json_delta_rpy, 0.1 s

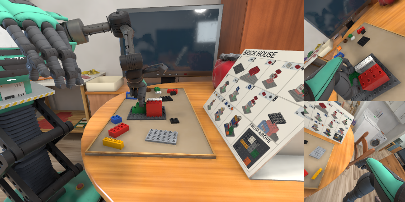R 499 -117 240, 0 0 -100, 100 -1 0, 96, tips 15 -12 123, 21 106 124, 4 107 126, -13 107 122, -28 104 102. L 480 244 48, -1 2 -100, 37 -93 -2, 10, tips 18 -30 105, 18 -64 106, 6 -45 63, -10 -43 56, -22 -42 51. Base. Camera 778 -288 287, -40 85 -34, 91 42 -3

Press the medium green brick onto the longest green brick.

{"left": {"grip": 0.15, "thumb": {"thumb_x": 0.1, "thumb_y": 2.0, "thumb_z": 0.4}}}
